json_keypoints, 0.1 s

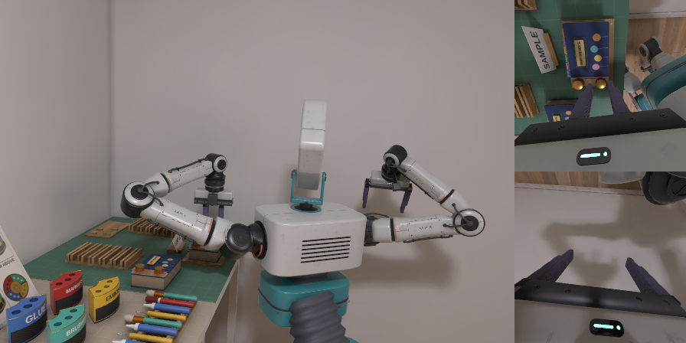R 152 -391 207, 46 -33 -82, 58 81 1, 128. L 259 253 100, 0 0 -100, -41 -91 0, 36. Base. Camera -951 613 561, 91 -39 -17, -38 -92 6
{"right": {"points": [96.8, -351.8, 305.8, 109.2, -451.0, 206.3, 195.4, -330.7, 207.2]}, "left": {"points": [259.3, 252.8, 219.8, 247.9, 227.3, 99.8, 270.6, 278.4, 99.8]}, "base": [0.0, 0.0, 0.000]}

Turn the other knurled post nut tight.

{"right": {"points": [96.7, -351.8, 305.8, 109.1, -450.9, 206.4, 195.3, -330.6, 207.3]}, "left": {"points": [263.4, 259.8, 222.8, 264.6, 231.9, 102.8, 262.1, 287.7, 102.8]}, "base": [0.2, 0.0, 0.000]}
